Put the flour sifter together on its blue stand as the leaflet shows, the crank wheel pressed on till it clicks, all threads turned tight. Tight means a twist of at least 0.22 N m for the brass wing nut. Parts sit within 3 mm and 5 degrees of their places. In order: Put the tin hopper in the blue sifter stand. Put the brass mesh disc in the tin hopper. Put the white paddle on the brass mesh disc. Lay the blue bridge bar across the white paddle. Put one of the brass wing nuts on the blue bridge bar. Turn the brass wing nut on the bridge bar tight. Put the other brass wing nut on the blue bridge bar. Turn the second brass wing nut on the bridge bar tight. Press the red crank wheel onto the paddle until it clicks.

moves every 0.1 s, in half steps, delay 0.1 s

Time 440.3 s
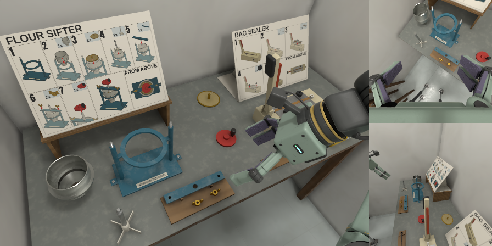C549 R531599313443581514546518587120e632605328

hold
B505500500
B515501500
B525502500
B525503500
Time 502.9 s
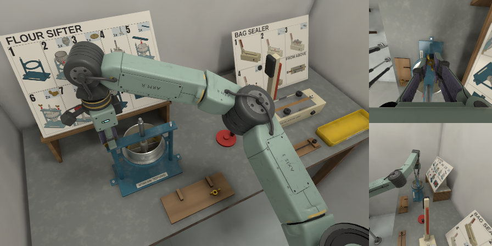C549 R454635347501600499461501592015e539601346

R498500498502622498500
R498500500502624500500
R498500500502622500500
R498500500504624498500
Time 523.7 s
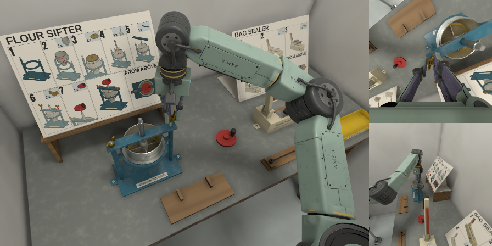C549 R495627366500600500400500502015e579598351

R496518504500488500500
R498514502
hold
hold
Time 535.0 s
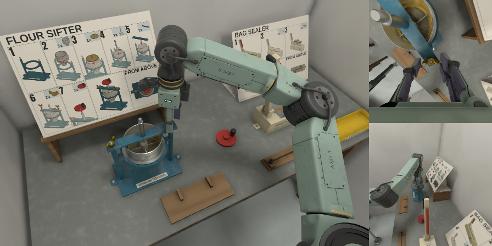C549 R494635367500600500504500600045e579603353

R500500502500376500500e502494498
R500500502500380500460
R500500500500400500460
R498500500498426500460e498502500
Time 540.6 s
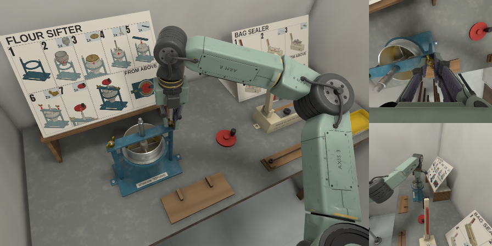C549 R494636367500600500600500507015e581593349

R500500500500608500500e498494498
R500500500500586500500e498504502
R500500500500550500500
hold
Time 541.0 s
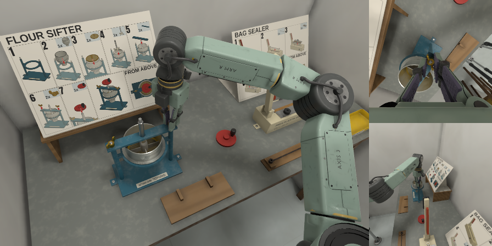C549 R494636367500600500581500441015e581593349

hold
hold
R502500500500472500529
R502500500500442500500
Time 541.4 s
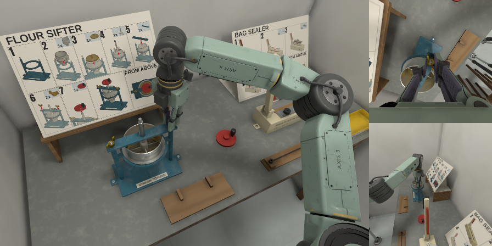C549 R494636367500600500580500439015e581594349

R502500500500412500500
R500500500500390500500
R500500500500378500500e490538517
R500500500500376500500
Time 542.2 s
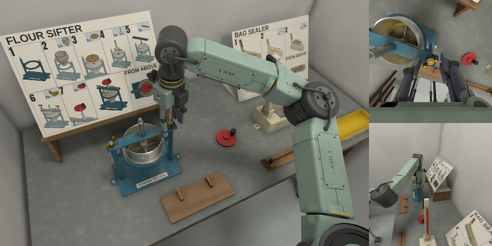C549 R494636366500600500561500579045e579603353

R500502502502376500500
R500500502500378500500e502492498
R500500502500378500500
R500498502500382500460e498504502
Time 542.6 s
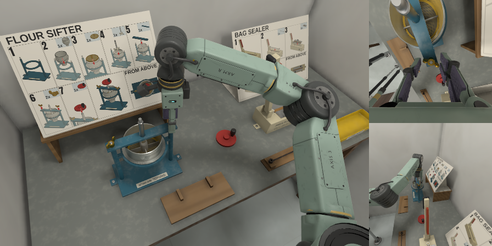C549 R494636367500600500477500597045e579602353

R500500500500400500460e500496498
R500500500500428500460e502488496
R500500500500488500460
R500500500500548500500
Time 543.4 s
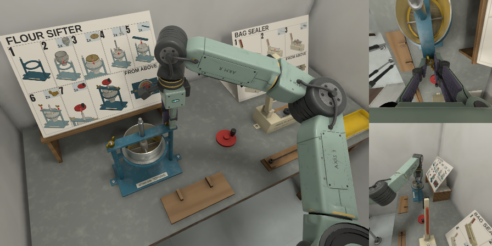C549 R494636367500600500483500598016e580598351

R500500496500622500500
R500500498500626500500e501480490
R500500498500622500500e498504502
R498500498500624500500e498502500
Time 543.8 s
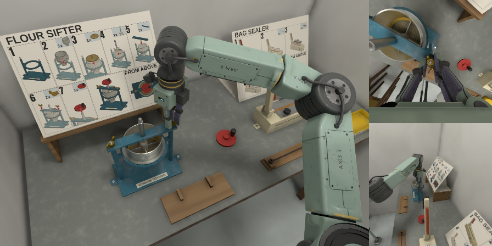C549 R494636367500600500565500576015e581593349

R498500498500624500500e498504502
R498500498500624500500e498496498
R498500500500622500500e498504502
R500500500500622500500
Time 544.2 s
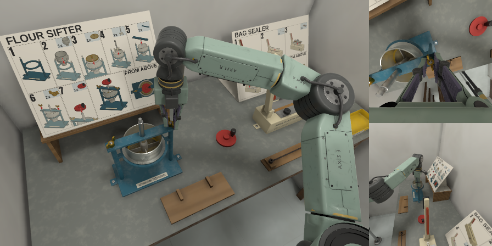C549 R494636367500600500600500497015e581593349

R500500500500606500500e498506504
R500500500500582500529e497510506
R500500500500524500500
R500500500500464500500
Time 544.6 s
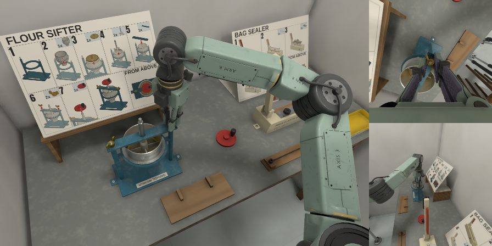C549 R494636367500600500577500436019e581594349

R500500498500414500500
R502500500500390500500
R502500500500380500500
R502500500500378500500
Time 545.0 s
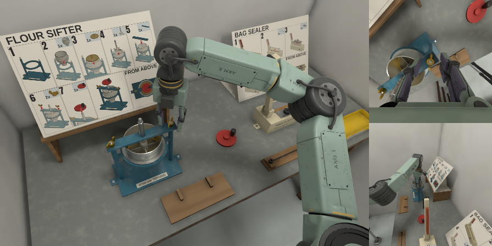C549 R494636367500600500600500494045e580598351

R500500500500378500500e495516507
R500500500500376500500e496508502
R500500500500376500500
R500500500500378500500e500498500
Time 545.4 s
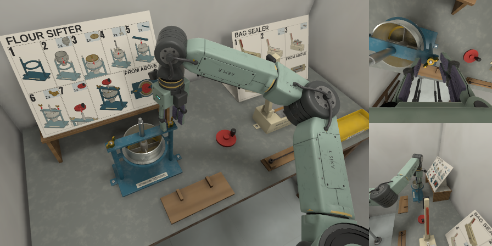C549 R494636366500600500568500573045e580602353

R500502502500376500500
R502500502500376500500e504488496
R500502502500378500500
R500498502500380500460e500502500
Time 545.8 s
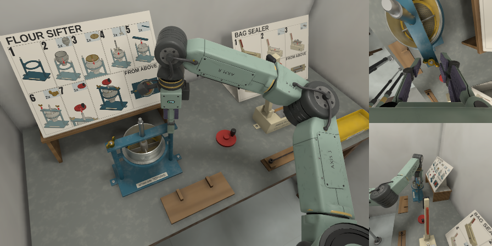C549 R494636367500600500486500599045e579602353

R500498500500400500460e500494498
R500500502500426500460
R500500500500458500460e502496498
hold
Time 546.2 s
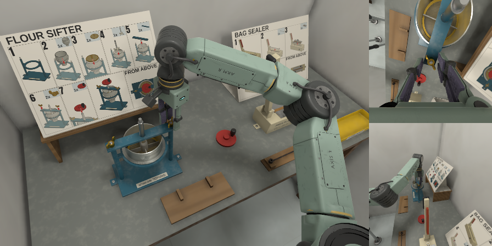C549 R494636367500600500429500570030e579602353

R500500500500498500500
hold
hold
hold
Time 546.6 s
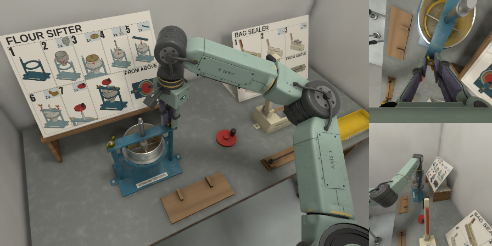C549 R494636367500600500427500568015e579602353

R502500498500532500500
R502500498500566500500
R502500498500594500500
R502500498500614500500
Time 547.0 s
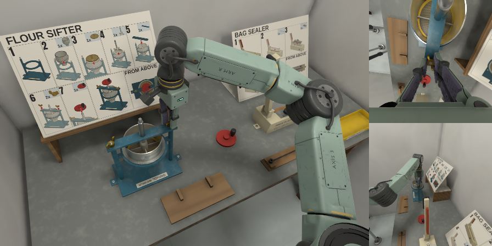C549 R494636367500600500450500587015e580600352

R502500498500622498500
R502500498500626498500e502470486
R502500498500624498500e500490496
R500500498500626498500e500494498
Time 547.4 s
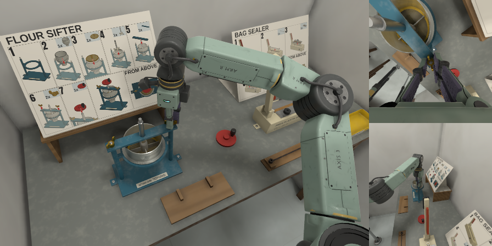C549 R494636367500600500534500594014e581594349

R500500498500624498500e498500500
R500500498500624500500e498496498
R500500498500624500500e498502500
R500500498500626498500
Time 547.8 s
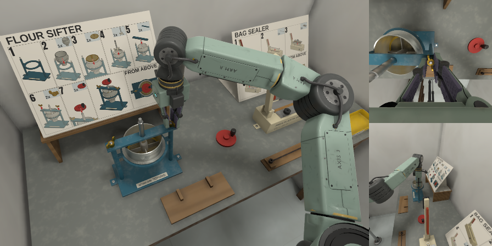C549 R494636367500600500594500533014e581594349

R500500498500624498500e498500500
R500500498500624500500
R500500498500608500500e498508504
R500500498500580500530e497512506
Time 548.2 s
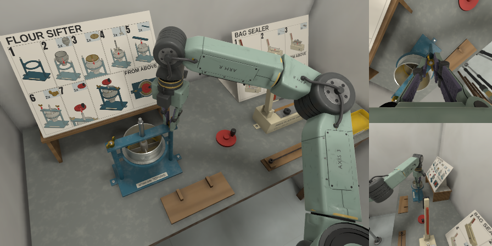C549 R494636367500600500586500449014e581592349

R500498498498522500500
R502498498498466500500
R502500500500416500500
R500502500500390500500
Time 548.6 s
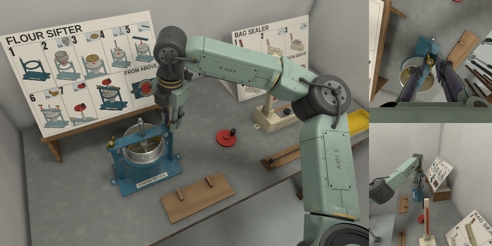C549 R494636367500600500584500446030e581595350

R500502500500378500500
R500500500500378500500
R502500500500376500500
R502500500500378500500e500506502
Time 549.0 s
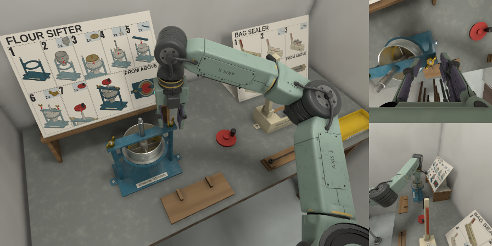C549 R494636367500600500596500529045e580601352

R502500500500378500500
R500500500500376500500e500494498
R500502502500376500500
R500500502500376500500e502494498
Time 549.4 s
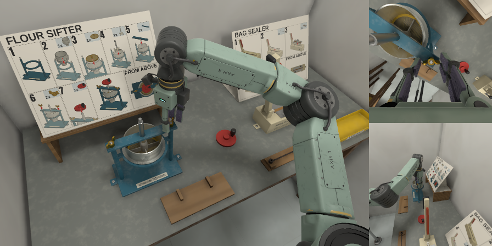C549 R494636367500600500538500593045e579603353

R500500500500378500500e502496498
R500498502500382500460
R500500502500400500460e500502500
R500500502500430500460e504486496
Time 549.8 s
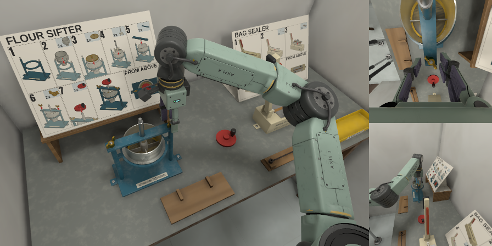C549 R494636367500600500455500589041e579603353

R500500500500488500463
R500500498500548500500
R500502498500590500500
R500500496500614500500e505480491
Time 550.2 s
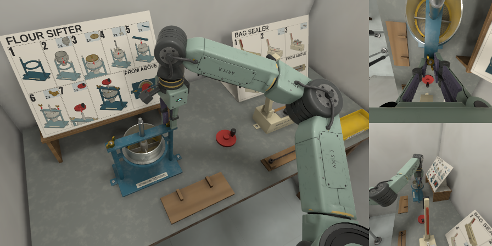C549 R494636367500600500459500591016e580600352

R500500496500620500500
R500500496500624500500
R500500498500626500500
R500500498500624500500e501488494
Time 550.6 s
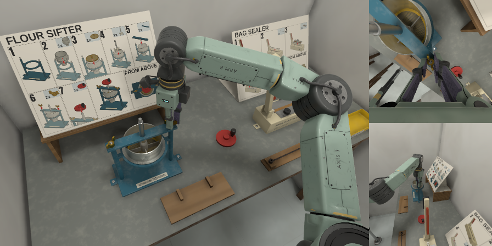C549 R494636367500600500542500591015e581595350

R498500498500624500500e498508502
R498500498500624500500e498506502
R498500498500624500500e498502502
R498500500500622500500e498498500
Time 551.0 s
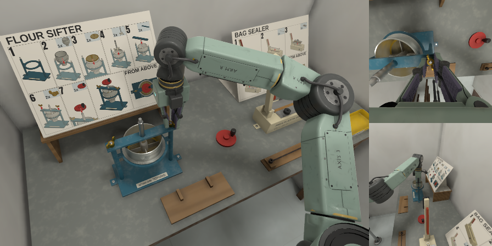C549 R494636367500600500597500525015e581594349

R498500500500624500500e498502500
R500500500500620500500e498498498
R500500500500606500500e498506504
R500500500500584500500
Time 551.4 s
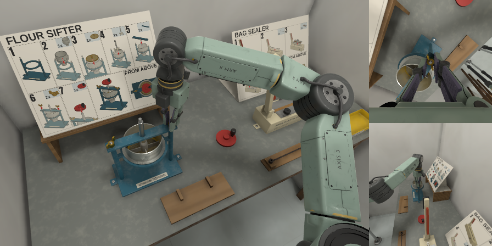C549 R494636367500600500581500442015e581593349

R500500500500550500500
hold
R500500500500506498500
hold
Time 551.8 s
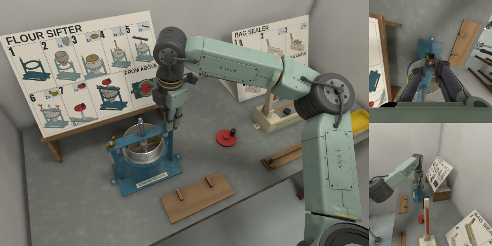C549 R494636367500600500561501421015e581593349

hold
R502500500500502500510
R502500500500502500509
hold
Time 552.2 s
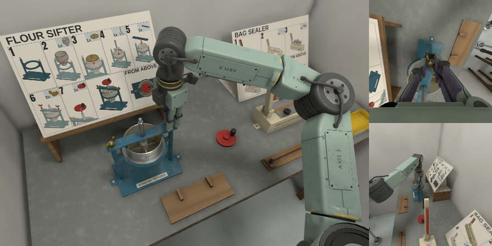C549 R494636367500600500561500420018e581593349

hold
R498496500
R500486500
R502472502500500500516
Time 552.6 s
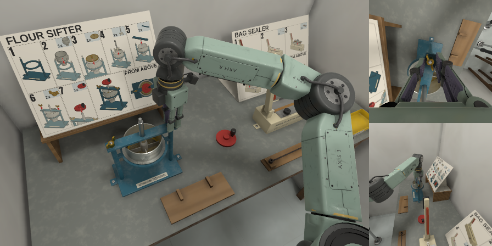C549 R494636367500600500560500420025e581593349

R511460511500502500500e499490494
R524456522500506500500e505490493
R544474536500512498500
R563498546502518498500
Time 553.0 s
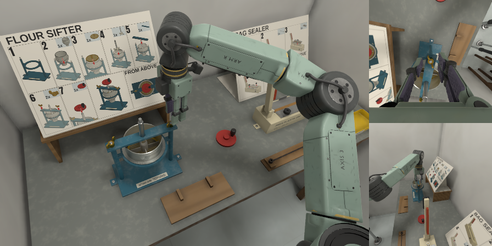C549 R497628370500600500558500418040e581591348

R571532545502522498500
R574556536502522498500
R576568532502522496500
R576568532502522496500
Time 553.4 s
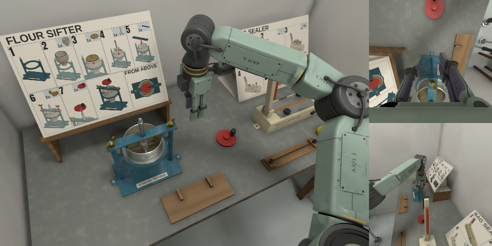C549 R512635378502600501545500410041e592592346

R574568530500522496500
R576570532500522498500
R576570530502522498500e557534492
R576568530502522496500
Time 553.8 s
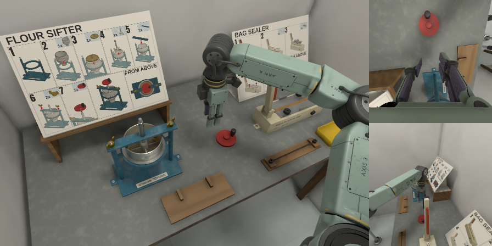C549 R528650385504600501530500405041e605598345

R574566530502520496500
R570562531500518498500
R555556522500514498500
R538548516500512498500
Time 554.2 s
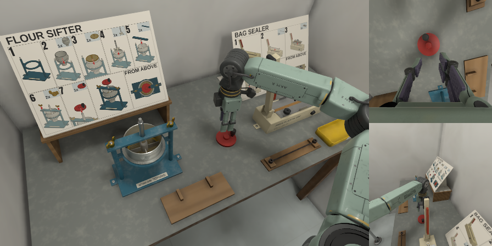C549 R543664391506600501516500401041e615604343

R517532506
R508520503
hold
hold
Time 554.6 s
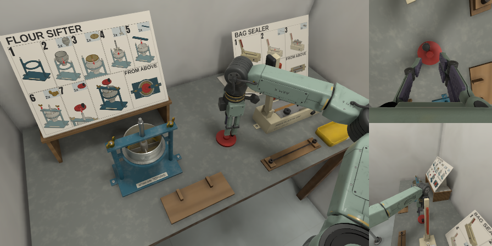C549 R547670392507600500512500401041e618607342

hold
R498512500
R498526502
R500542502
R502548502
